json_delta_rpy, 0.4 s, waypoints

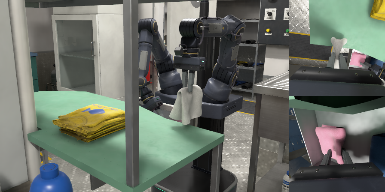R 436 60 764, 0 60 -80, -1 -80 -60, 34. L 595 316 1008, 5 0 -100, 3 -100 0, 12. Base. Camera 1520 923 1267, -72 -64 -26, -67 75 0

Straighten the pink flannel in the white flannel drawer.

{"right": {"position": {"x": 0.4, "y": -2.1, "z": 2.7}, "rotation": {"roll": 0.4, "pitch": 0.1, "yaw": 0.0}}, "left": {"position": {"x": -0.2, "y": -0.1, "z": 0.1}, "rotation": {"roll": 0.0, "pitch": 0.4, "yaw": 0.3}, "grip": 0.06}, "base": {"forward": 0.9, "left": 0.0, "turn_left": 0.0}}
